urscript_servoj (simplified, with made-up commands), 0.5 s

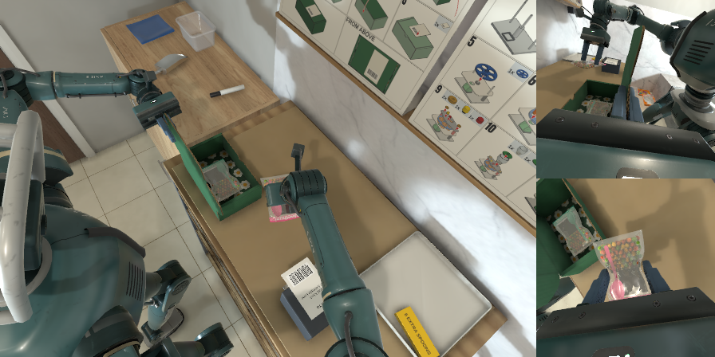R joints 107 34 -106 100 -74 56 -1, 491 -47 132, 16 41 -90, 89 -45 -4, 58. L joints 63 83 -77 104 -7 73 -104, 364 240 178, -9 -99 -8, -100 9 -4, 2. Torso joints 357. Base. Camera 215 -308 815, 35 40 -85, 78 -63 2
right: servoj([1.8760, 0.5985, -1.8470, 1.7511, -1.2885, 0.9812, -0.0163])
right: rq_move(120)
left: servoj([1.0980, 1.4525, -1.3359, 1.8195, -0.1307, 1.2739, -1.8107])
left: rq_move(249)
set_torso([0.357])
set_base([0.000, 0.000, 0.0000])

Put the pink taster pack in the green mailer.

right: servoj([1.7971, 0.3133, -1.7476, 1.6178, -1.2078, 1.0152, -0.2221])
right: rq_move(122)
left: servoj([1.0964, 1.4524, -1.3367, 1.8192, -0.1297, 1.2734, -1.8149])
left: rq_move(255)
